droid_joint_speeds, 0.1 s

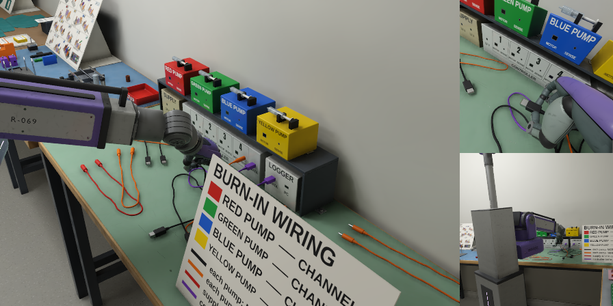R joints -7 73 36 37 -50 -37, 594 183 864, -16 25 -96, 85 53 -1, 0, tips 17 35 104, 20 59 104, 7 32 69, -8 29 64, -17 31 56. Torso joints 704. Base. Camera 483 -861 1530, 16 84 -51, 98 -20 -1

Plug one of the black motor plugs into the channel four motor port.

[-0.17, 0.02, -0.002, -0.45, 0.41, 1.07, 1.00, 0.006, 0.011, -0.011, 0.005, -0.020, -0.009, 0.000, 0.000, 0.000, 0.000, 0.000, 0.000, 0.000, 0.000, 0.000, 0.000, 0.000, 0.000, 0.00]
